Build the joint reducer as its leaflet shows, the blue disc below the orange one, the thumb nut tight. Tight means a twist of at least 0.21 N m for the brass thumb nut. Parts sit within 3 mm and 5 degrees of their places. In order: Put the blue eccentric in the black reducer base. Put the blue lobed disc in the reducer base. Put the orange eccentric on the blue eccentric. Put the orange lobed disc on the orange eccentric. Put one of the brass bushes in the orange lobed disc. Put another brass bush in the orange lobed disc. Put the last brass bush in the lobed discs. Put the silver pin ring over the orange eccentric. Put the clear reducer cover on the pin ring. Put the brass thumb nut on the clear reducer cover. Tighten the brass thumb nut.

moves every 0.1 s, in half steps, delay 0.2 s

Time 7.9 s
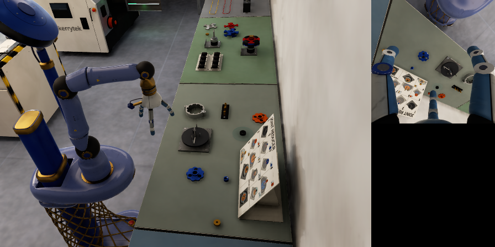C541 R443723518500600500507500600142t500418647i571541647m429541647e362668512

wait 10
R500494500
R500480500e500482500
R500464500e500464500
R500454500e500454500
R500454500e500456500
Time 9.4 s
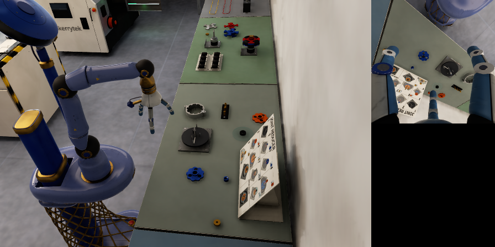C541 R443719518500600500507500600142t500418647i571541647m429541647e362665512

R500460500e500458500
R500474500e500468500
hold
hold
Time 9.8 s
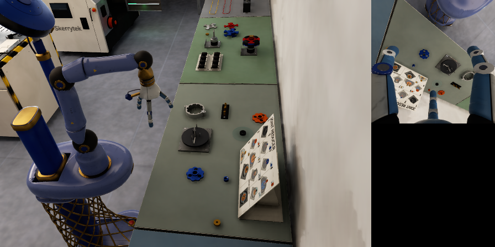C541 R443711518500600500507500600142t500418647i571541647m429541647e362656512

R500500500
hold
hold
B501502500
B503506499
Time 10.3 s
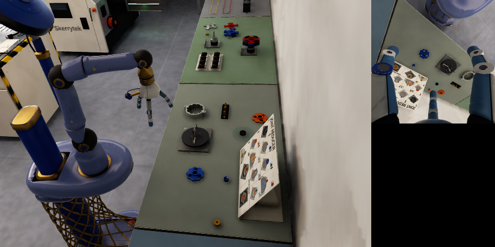C541 R443711518500600500507500600142t500418647i571541647m429541647e362656512

B506513499
B510520498
B513527497
B516533496
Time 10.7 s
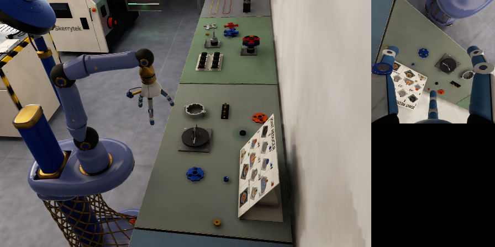C541 R445711521500600500507500600142t500418647i571541647m429541647e364656515

B519540496
B522545495
B525550495
B527555494
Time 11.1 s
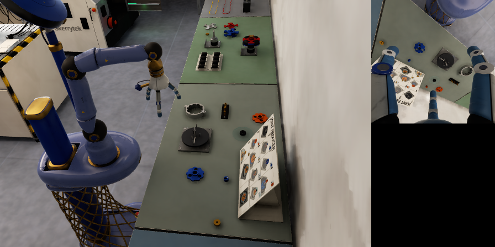C541 R455711536500600500508500600142t500418647i571541647m429541647e374656532

B528559494
B530562493
B531564493
B532566493
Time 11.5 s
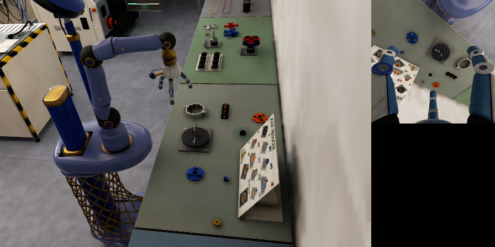C541 R468711558500600500510500599142t500418647i571541647m429541647e388656555

B533567493
B533567493
B533566493
B532564493
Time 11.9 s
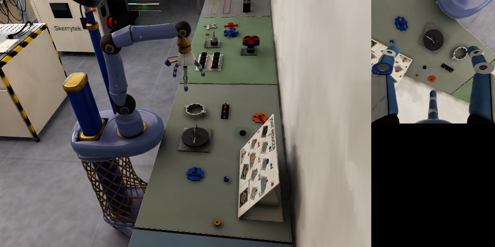C541 R483711579500600500512500599142t500418647i571541647m429541647e400656575

B530562493
B528560494
B527556494
B525551495
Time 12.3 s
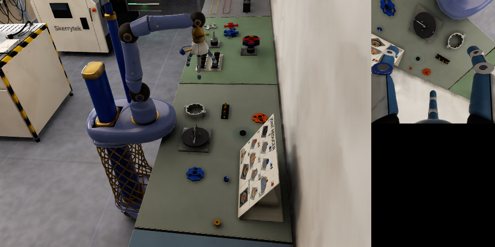C541 R499711602500600500514500599142t500418647i571541647m429541647e416656600

B523546495
B520540496
B517534496
B513528497
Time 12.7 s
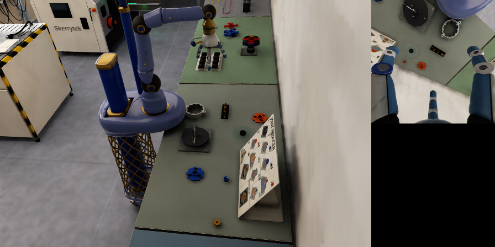C541 R513711622500600500516500599142t500418647i571541647m429541647e432656623

B510521498
B507514498
B503507499
hold
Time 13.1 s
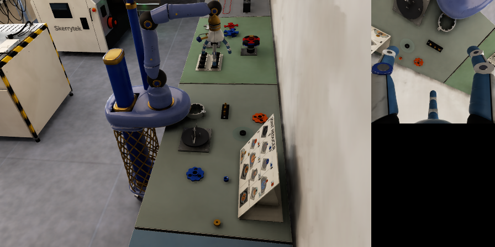C541 R519711630500600500516500599142t500418647i571541647m429541647e438656632

hold
hold
hold
hold
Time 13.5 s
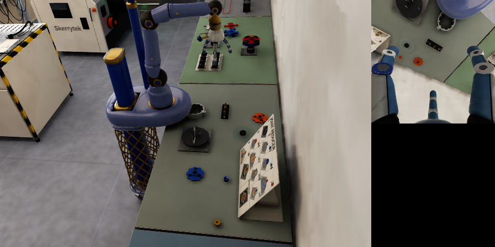C541 R519711630500600500516500599142t500418647i571541647m429541647e438656632

R499508484t500501500i499500500m501500500
R499520466500502500500t500507500i494497500m506497500
R501532447500504500500t500512500i490494500m510494500
R500542432500508500500t500511500i490494500m510494500
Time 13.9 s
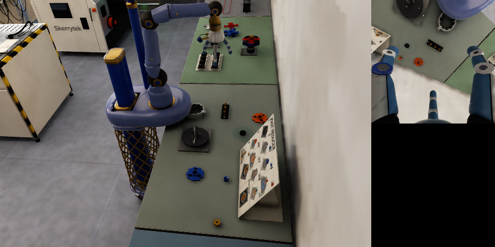C541 R519713627500600500517500599142t500420647i569540647m431540647e438656632

R499550418500514500500t500509499i491495499m509495499
R499556410500520500500t500506500i491495500m509495500
R499558405497526499500t500505500i491494500m509494500
R501558403497532499500t500505500i490494500m510494500
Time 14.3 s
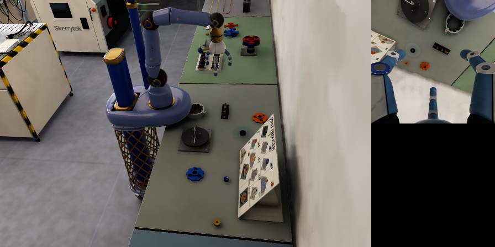C541 R519723610499600501526499597116t500433647i556533647m444533647e441656631

R499558403497534499500t500507500i490494500m510494500
R499558403500534500500t500508500i490494500m510494500
R499558405498534501500t500508500i490494499m510494499
R501558404497534499500t500508500i490494496m510494496
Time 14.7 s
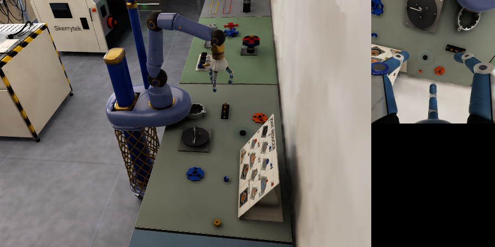C541 R519735590500600501547499588093t500441647i545526647m455526647e449657628

R501558403497534499500t500508500i490494492m511494492
R499558403497534499500t500509500i489494488m511494488
R499558405497534499500t500510498i491495490m508495490
R499558405497534499500t500512492i496498494m503498494
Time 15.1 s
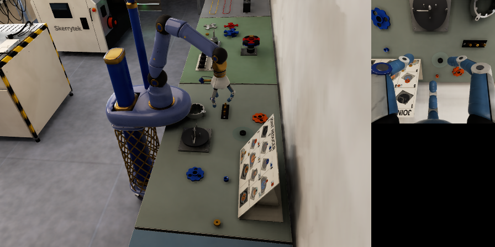C541 R519748570499600501567500574066t500451647i532518639m468518639e461661621

R501558404497534499500t500512489i498499497m502499497
R501558403497534499500t500511490i501500500m500501500
R501558404499534498500t500510498i492496496m508496496
R501558404499532498500t500497503i500500499m501500500
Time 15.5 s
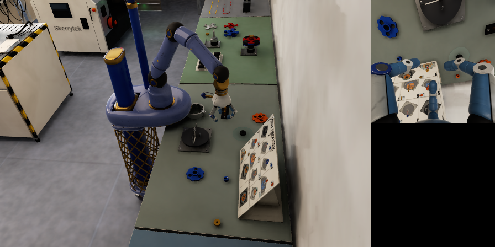C541 R519760550499600500583500555049t500466637i527516633m473516633e473668611

R501560403497532499500t500499499
R501560403497534499500t500502496i498499499m502499499
R501558404497534499500t500511494i489494495m511493494
R502558406497534499500t500501497i501501501m498501500e532578432
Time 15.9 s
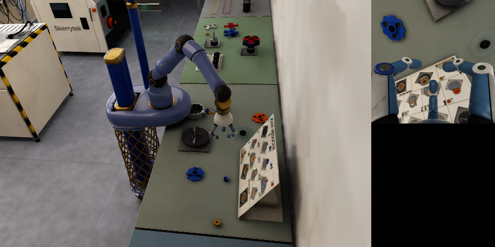C541 R518772530499600501594500534045t500467636i526515632m475515632e483681597

R503564408497530499500
R502570413497526499500
R503578427499520498500
R501586442499516498500
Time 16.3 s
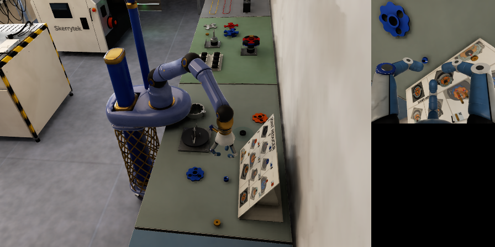C541 R518786511499600501599501513044t500469633i525515632m474515632e488698582

R503584465
R503572484
R503552497
R502534499497502499500
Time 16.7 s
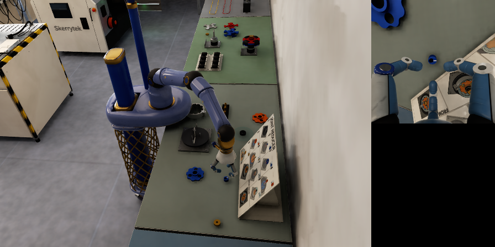C541 R518803502499600501600501506046t500469633i526516633m473516632e488714573

R502516499
hold
hold
hold
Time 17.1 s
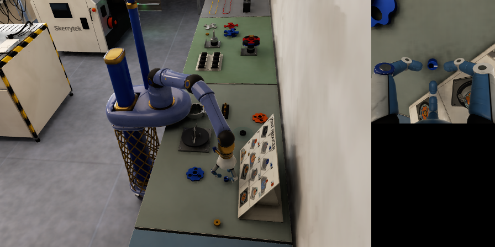C541 R518807502500600500600500505046t500469633i526516633m473516632e488716572

hold
R499508503500498500500t500504500i496497500m504498500
R499518503
R499526503i496497500m504498500
R500530500t500505500i496498500m504497500
R500526500t500505500i496498500m504497500
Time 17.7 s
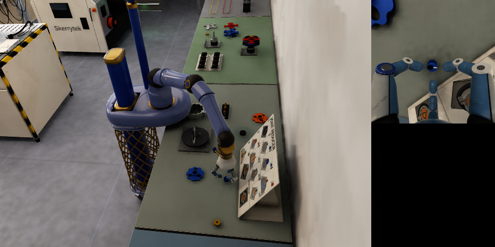C541 R518810502500600500600500506040t500472633i523513633m476514632e489717572

R500518500i496498500m504497500
Rt500503500i496498500m504498500
Rt500503500i496497500m504498500
Rt500503500i496497500m504498500
